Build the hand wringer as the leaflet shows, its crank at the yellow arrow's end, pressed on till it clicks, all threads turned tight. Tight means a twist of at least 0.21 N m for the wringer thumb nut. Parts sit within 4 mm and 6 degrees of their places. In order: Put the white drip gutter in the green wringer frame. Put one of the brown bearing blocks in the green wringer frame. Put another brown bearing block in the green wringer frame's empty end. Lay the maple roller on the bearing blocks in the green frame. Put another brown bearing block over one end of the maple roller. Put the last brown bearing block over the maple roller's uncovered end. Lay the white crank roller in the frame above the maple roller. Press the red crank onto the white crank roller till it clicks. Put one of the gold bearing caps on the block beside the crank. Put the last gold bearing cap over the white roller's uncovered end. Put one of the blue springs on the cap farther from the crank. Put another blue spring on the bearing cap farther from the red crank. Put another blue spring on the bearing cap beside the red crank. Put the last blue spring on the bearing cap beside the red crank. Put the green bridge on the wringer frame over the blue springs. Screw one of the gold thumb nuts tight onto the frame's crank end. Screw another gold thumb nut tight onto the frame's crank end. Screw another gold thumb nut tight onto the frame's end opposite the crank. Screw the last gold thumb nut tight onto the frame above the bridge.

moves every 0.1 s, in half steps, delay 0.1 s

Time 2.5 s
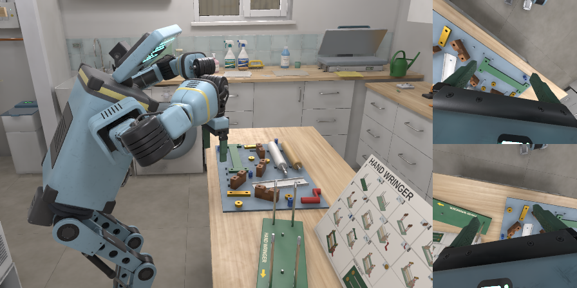C522 R501615504500600500457500590110e462577439 L490614590500600500456500590110e446571654

hold
R500494500 L500494500
R500480500e492472500 L500480500e504500499
R498464499501500498500e488450499 L498460499501500498500e505494497
R498448499e485436500 L498448499e502478494
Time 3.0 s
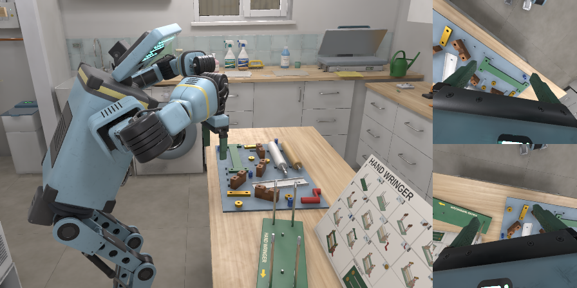C522 R501612504501600501457500590110e462574439 L490611590501600500456500590110e446571653

R498446499e487436503 L500446500501500498500e498470491
R500454500e491444502 L500454500e496470493
R500462500501500498500e492450500 L500462500e494468492
R500462500e492450498 L500462500e494468492
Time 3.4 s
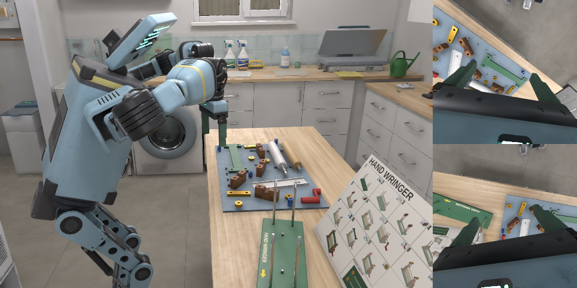C522 R500602504501600501457500590110e459561439 L490600590502600500456500590110e446565652

R500460500e492442500 L500460500e492466492
R502462501e493438502 L500462500e491464489
R502472501499500502500e495438503 L500476500e488470491
R501490502499500504500e499454504 L502494501499500502500e491488494
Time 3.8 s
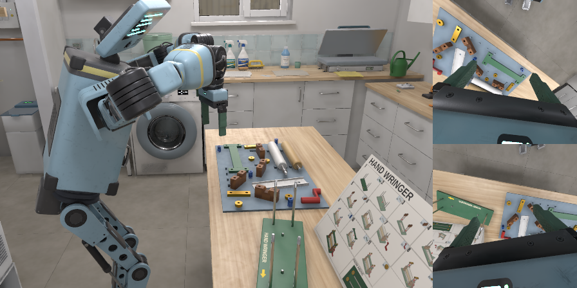C522 R500593504502600501457500590110e457549439 L490591590502600500456500590110e444558650

R502502501 L504506501
R502506501 L502508501499500502500
L500496500
hold
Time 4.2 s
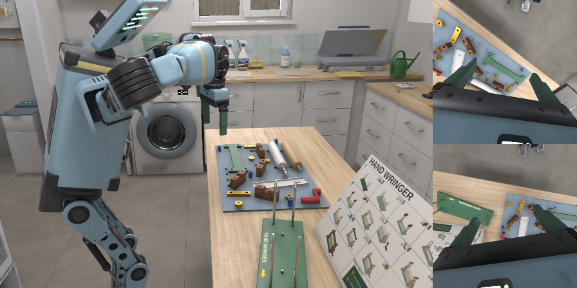C522 R501593504500600500456500590110e458543440 L490592590500600500456500590110e443557649

hold
hold
R504500499501500498500
R511500499501502496500
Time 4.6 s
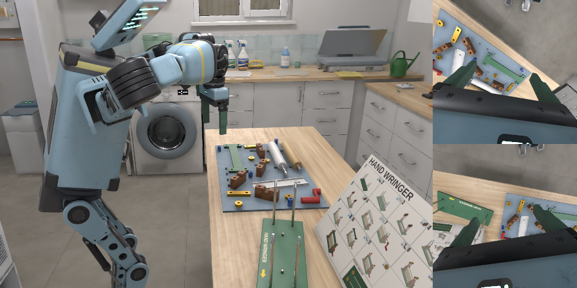C522 R501593504501600500457500590110e457543440 L490592590501600500456500590110e443556650

R517502498504502493500
R525504499505502491500
R532506498505502489500
R538506496506504485500e497508495
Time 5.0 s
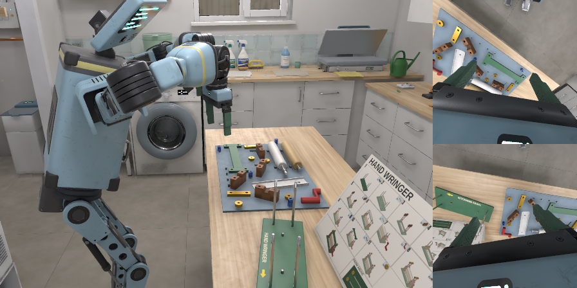C522 R505594504506600503458500591110e458545439 L490592590501600500456500590110e443556650

R545506496505504483500e499510496
R554506494506504479500e502516494
R560508494508504477500
R565504491507504475500
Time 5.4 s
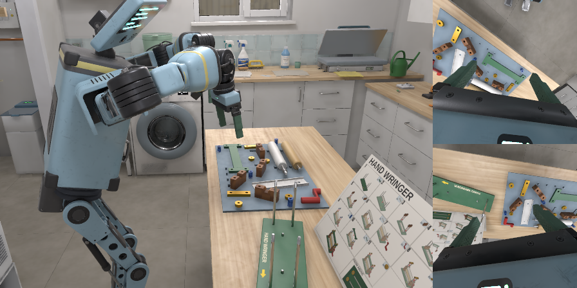C522 R516595503519598507461501592110e458547438 L490592590501600500456500590110e443557650

R567506489507504473500
R574504489506504471500
R578502488507502469500
R580500487505502466500
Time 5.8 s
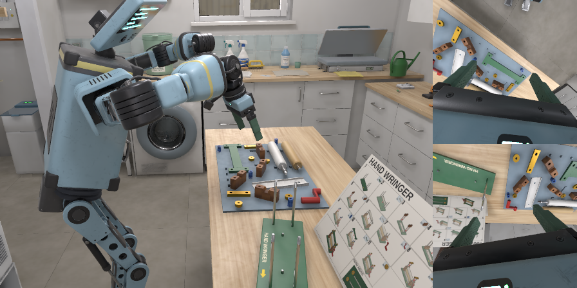C522 R531597501539591511464504593110e459554436 L490592590501600500456500590110e443556650

R582496487506500464500
R582494487504500462500
R582492489502498461500e511536499
R581490493500496461500e515544500
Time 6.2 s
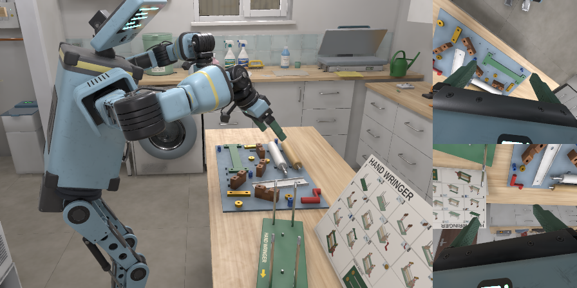C522 R548596498561578514465510593110e460560435 L490592590501600500456500590110e443556650

R578488494499494458500e514542502
R575484500498492456500e510538501
R571482505495490457500
R565484514493486457500
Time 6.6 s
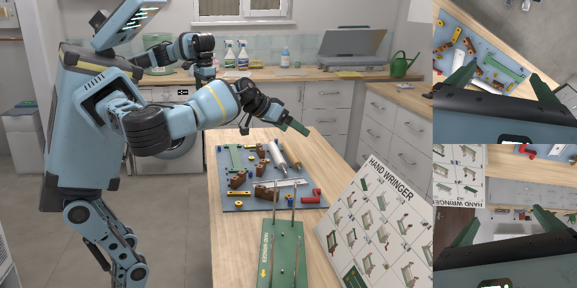C522 R565593497581556518465522591110e463569436 L490592590501600500456500590110e443556650

R558484522491484456500
R549484532489480458500
R540486542486478459500e521536514
R531490552484474458500e522530516
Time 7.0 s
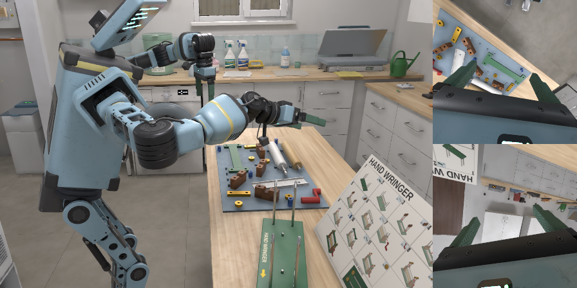C522 R576590503591531526463539584110e467578438 L490592590501600500456500590110e443556650

R524490565482470460500e524532519
R515498575479468461500e523536521
R504500584477466463500e528532526
R494510592475464464500e526528526
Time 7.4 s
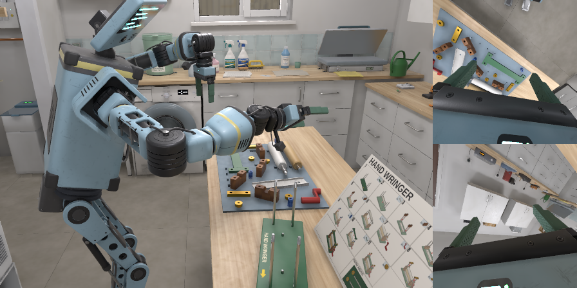C522 R581589518589509545460562568110e472585442 L490592590501600500456500590110e443556649

R486514598474462466500e528526528
R476522603472458467500e529524531
R470528604469458471500
R464536602468458475500
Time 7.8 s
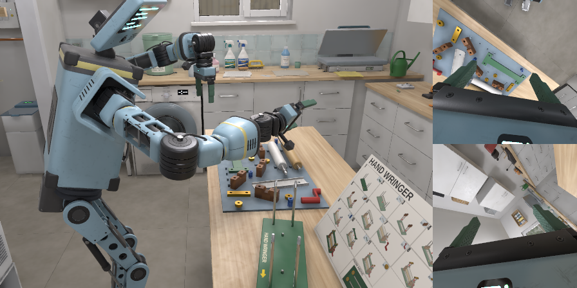C522 R576593540573500568462583541110e479591448 L490592590501600500456500590110e443556650

R459544599465456476500e531514538
R454554593463456477500e529512537
R452566586458456480500e531506539
R455570575455458482500e531500539
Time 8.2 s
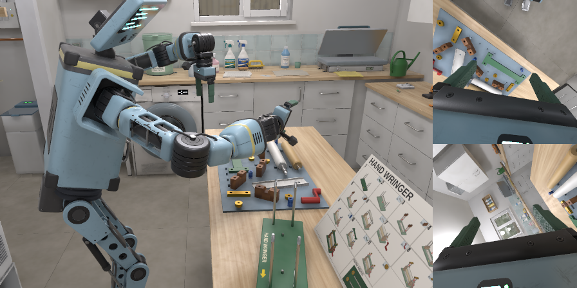C522 R566605562545513588472596500110e487594458 L490592590501600500456500590110e443556650

R460572562455462483500e529496539
R464576548452466485500e529494539
R470574533452468485500
R478576521450472486500
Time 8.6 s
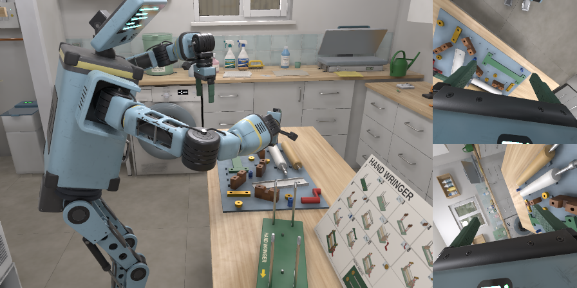C522 R559619572526536589487593466110e492593465 L490592590501600500456500590110e443556650

R487570509450476486500
R496564499450480486500
R501560488450484486500
R510552480450486486500e516488533
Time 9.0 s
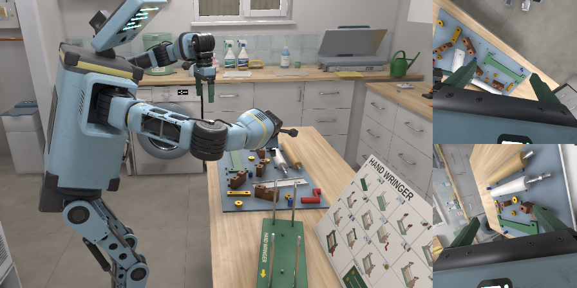C522 R556634573517565574505575434110e497590473 L490592590501600500456500590110e443556650

R516542473452490485500
R521532470456492486500
R524524467458494486500
R526516466460498487500
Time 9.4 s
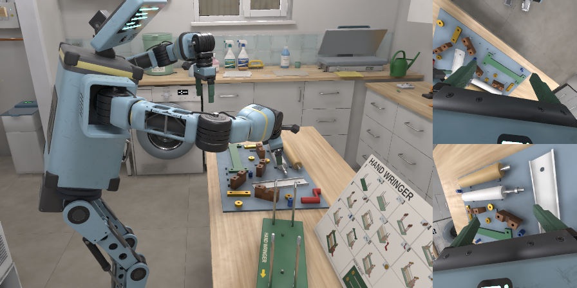C522 R560643567521584549518547413110e500587479 L490592590501600500456500590110e443556649

R528510466464500486500
R527504468468500487500
R525498469472500488500
R524494471474500489500
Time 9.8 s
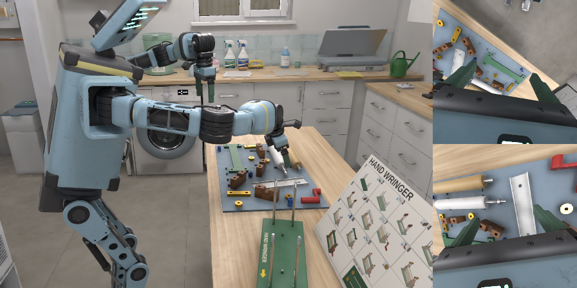C522 R566645560530592527522521405110e502583485 L490592590501600500456500590110e443556650

R521494477478502490500
R518494480482502491500
R515494483486502492500
R509494488489502495500
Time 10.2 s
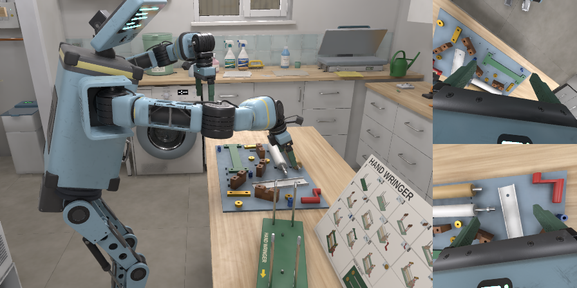C522 R571643555537592512522504402110e503581488 L490592590501600500456500590110e443556650

R506498493
R503498497498500499500
hold
hold
R500502500501500498491
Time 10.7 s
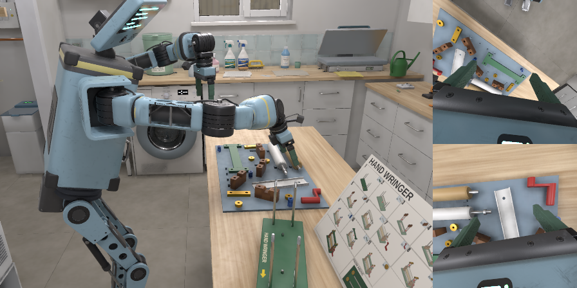C522 R572642554538592508521500402110e504580489 L490592590501600500456500590110e443556650

R499518502
R499538502500500500479
R499554502
R499560504498500499487
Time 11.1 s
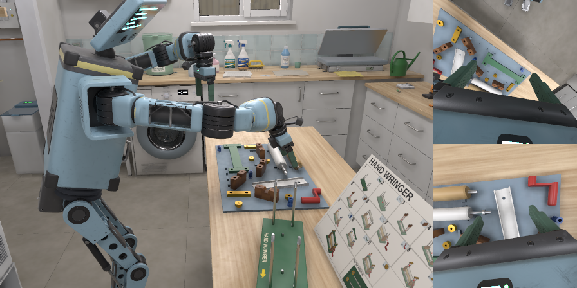C522 R572646554539592508521500402088e504582489 L490592590501600500456500590110e443556650

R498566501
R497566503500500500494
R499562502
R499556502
